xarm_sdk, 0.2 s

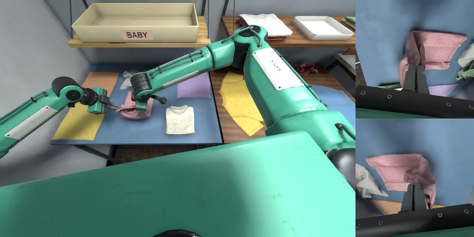R 520 103 145, 33 23 -92, -94 22 -28, 2. L 528 241 146, 22 -34 -91, 95 -13 28, 3. Base. Camera 121 -10 647, 49 -9 -87, -18 -98 0
right.set_servo_cartesian([519.9, 103.4, 145.0, -163.2, 16.7, -98.3])
right.set_gripper_position(13)
left.set_servo_cartesian([528.3, 241.0, 145.9, 162.8, 16.8, 76.8])
left.set_gripper_position(21)
base.move(0.0, 0.0, 0.0)

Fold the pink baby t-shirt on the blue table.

right.set_servo_cartesian([541.9, 100.1, 152.4, -165.0, 16.7, -98.4])
right.set_gripper_position(4)
left.set_servo_cartesian([550.3, 238.0, 154.2, 163.9, 16.9, 77.2])
left.set_gripper_position(5)
base.move(0.0, -0.2, 0.0)
